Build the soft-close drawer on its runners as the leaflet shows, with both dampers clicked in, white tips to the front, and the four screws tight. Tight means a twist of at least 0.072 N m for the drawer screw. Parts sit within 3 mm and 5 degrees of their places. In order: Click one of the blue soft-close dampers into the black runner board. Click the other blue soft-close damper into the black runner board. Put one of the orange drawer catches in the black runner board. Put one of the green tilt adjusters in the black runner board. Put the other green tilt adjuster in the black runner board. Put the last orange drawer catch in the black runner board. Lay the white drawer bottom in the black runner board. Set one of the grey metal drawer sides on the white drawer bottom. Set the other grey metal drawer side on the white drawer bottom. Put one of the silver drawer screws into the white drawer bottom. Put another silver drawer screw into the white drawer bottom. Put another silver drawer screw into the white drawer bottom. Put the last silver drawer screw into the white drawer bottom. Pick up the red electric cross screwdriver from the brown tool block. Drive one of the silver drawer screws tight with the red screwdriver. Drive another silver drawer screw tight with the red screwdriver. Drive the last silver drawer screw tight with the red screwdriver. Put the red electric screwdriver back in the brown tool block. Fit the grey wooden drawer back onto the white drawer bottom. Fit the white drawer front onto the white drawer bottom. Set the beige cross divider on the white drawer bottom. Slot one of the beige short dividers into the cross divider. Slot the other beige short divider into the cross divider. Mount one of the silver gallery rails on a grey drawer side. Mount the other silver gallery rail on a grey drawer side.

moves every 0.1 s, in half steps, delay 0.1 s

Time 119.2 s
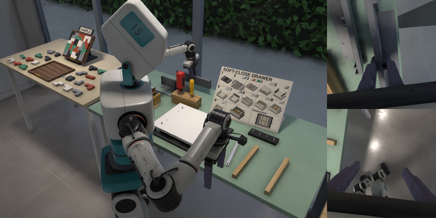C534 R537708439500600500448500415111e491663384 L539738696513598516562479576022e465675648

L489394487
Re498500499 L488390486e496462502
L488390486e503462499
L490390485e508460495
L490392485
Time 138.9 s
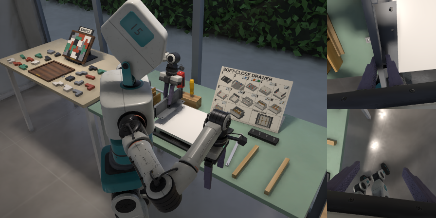C534 R537708439500600500448500415111e491663384 L492730602483596480578500438022e437667652

L500520500
hold
hold
hold
L500500500
L500504500499502502500
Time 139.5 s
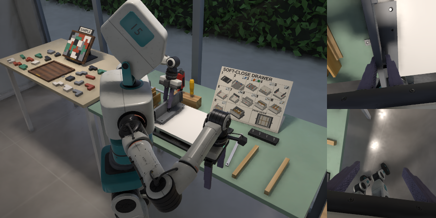C534 R537708439500600500448500415111e491663384 L491734601484597480578500438022e437667652

L498508499
L500508500
L500508500
L500508500
L500510500
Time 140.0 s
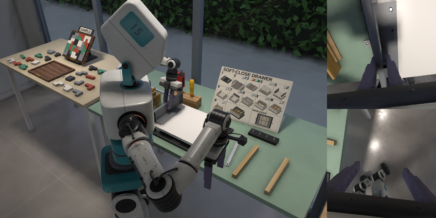C534 R537708439500600500448500415111e491663384 L491737601483596479578500437022e437668652

L500508500
L500504500
hold
L500500500
L500500500500500500500
hold
L500502500500500500514
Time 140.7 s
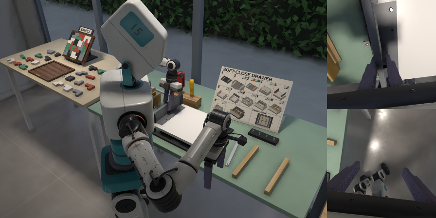C534 R537708439500600500448500415111e491663384 L491738601483596479578500437022e437668652

L500502500500500500510
L500500500
L500498500
hold
hold
hold
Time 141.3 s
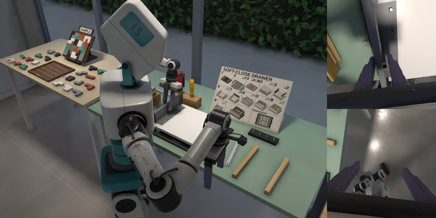C534 R536708439500600500448500415111e491663384 L491738601483596479578500437032e437668652

hold
L500482500
L500462500
L500444500
L502434504501500498500
L517428522509500493500
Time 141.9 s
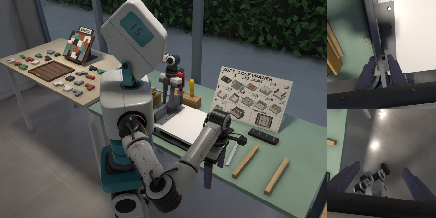C534 R537708439500600500448500415111e491663384 L491729601484596479578500437032e437667652

L535422539516500489500
L547424551521500484500
L547434553522500483500
L539458544520500486500
L527480530515500490500
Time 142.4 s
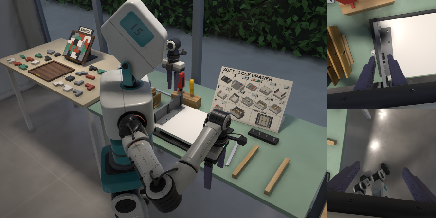C534 R537708439500600500448500415111e491663384 L502709613497600495578499437032e441664652

L514494515
hold
L499500502
L500500500
hold
B500500505
B500500514
